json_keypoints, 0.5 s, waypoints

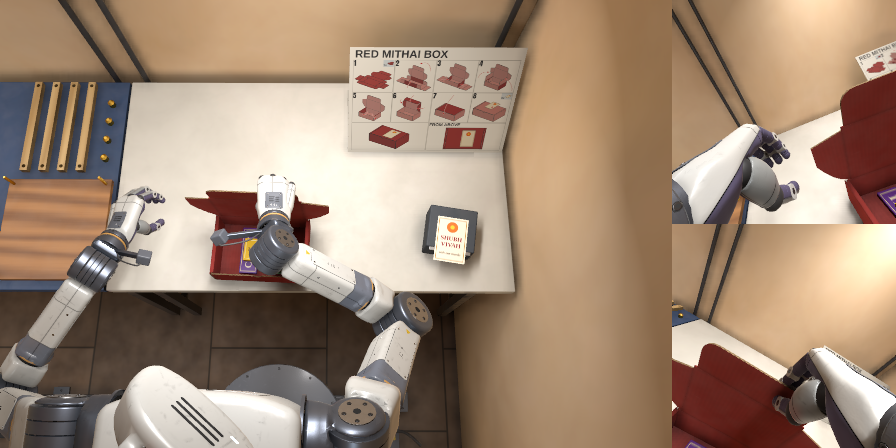R 545 -34 1061, 33 13 -94, 94 -1 33, 0, tips 15 36 124, 21 50 125, 4 50 124, -13 49 122, -28 51 110. L 519 216 1005, 35 -31 -88, -94 -7 -34, 34, tips 15 -23 124, 21 -71 125, 4 -71 125, -13 -72 121, -28 -74 109. Base. Camera 134 -192 2188, 29 1 -96, 2 -100 0
{"right": {"points": [506.1, -49.8, 1173.1, 535.9, -34.0, 1057.5, 554.8, -34.2, 1064.1], "thumb": [15.4, 36.5, 124.1], "index": [20.9, 49.6, 125.2], "middle": [3.9, 50.0, 124.5], "ring": [-13.2, 49.3, 122.3], "little": [-28.3, 50.8, 109.8]}, "left": {"points": [477.4, 253.9, 1111.5, 493.7, 214.3, 996.3, 543.9, 218.1, 1014.5], "thumb": [15.2, -22.6, 124.2], "index": [21.1, -71.3, 125.4], "middle": [4.2, -71.2, 125.1], "ring": [-12.8, -72.1, 121.5], "little": [-27.7, -73.8, 109.3]}, "base": [0.0, 0.0, 0.000]}

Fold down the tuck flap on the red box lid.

{"right": {"points": [450.8, -49.6, 1139.3, 522.0, -34.1, 1043.4, 537.0, -34.3, 1056.6], "thumb": [17.2, 53.0, 118.1], "index": [20.1, 41.2, 121.7], "middle": [4.2, 46.8, 122.8], "ring": [-12.2, 45.3, 120.3], "little": [-27.6, 48.5, 109.5]}, "left": {"points": [477.9, 253.8, 1111.3, 494.2, 214.3, 996.0, 544.4, 218.1, 1014.2], "thumb": [15.4, -22.4, 124.2], "index": [21.1, -71.3, 125.3], "middle": [4.2, -71.3, 125.0], "ring": [-12.8, -72.6, 121.5], "little": [-27.6, -74.0, 109.4]}, "base": [0.0, 0.1, 0.000]}
